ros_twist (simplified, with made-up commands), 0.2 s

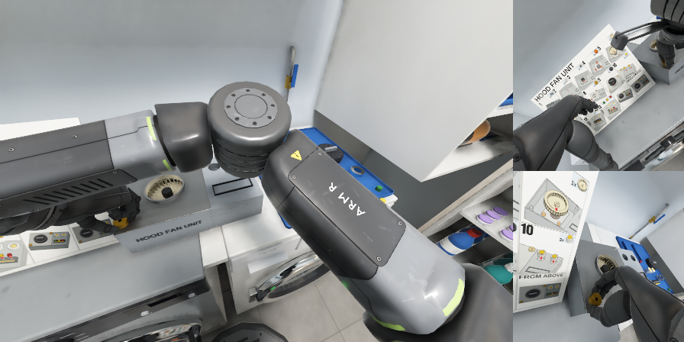R 415 160 112, 0 1 -100, 78 -63 -1, 17, tips 16 31 125, 24 65 125, 6 63 125, -10 43 56, -22 42 51. L 331 422 204, 0 0 -100, -100 9 0, 96, tips 15 12 123, 21 -106 124, 4 -106 125, -13 -107 122, -28 -104 102. Base. Head -20 35. Camera 143 -26 442, 68 -28 -67, -34 -94 5

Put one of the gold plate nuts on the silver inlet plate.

right_twist: {linear: {x: 0.003, y: 0.000, z: -0.001}, angular: {x: 0.00, y: 0.00, z: 1.37}}
right_gripper: {position: 0.019}
right_thumb: {thumb_x: -0.003, thumb_y: -0.033, thumb_z: 0.006}
right_index: {index_x: 0.003, index_y: 0.024, index_z: 0.004}
right_middle: {middle_x: 0.000, middle_y: 0.021, middle_z: 0.003}
right_ring: {ring_x: 0.000, ring_y: 0.000, ring_z: 0.000}
right_little: {little_x: 0.000, little_y: 0.000, little_z: 0.000}
left_twist: {linear: {x: 0.000, y: 0.000, z: 0.000}, angular: {x: 0.00, y: 0.00, z: 0.00}}
left_gripper: {position: 0.096}
left_thumb: {thumb_x: 0.000, thumb_y: 0.000, thumb_z: 0.000}
left_index: {index_x: 0.000, index_y: 0.000, index_z: 0.000}
left_middle: {middle_x: 0.000, middle_y: 0.000, middle_z: 0.000}
left_ring: {ring_x: 0.000, ring_y: 0.000, ring_z: 0.000}
left_little: {little_x: 0.000, little_y: 0.000, little_z: 0.000}
cmd_vel: {linear: {x: 0.000, y: 0.000}, angular: {z: 0.00}}
head: {pan: 0.00, tilt: 0.00}
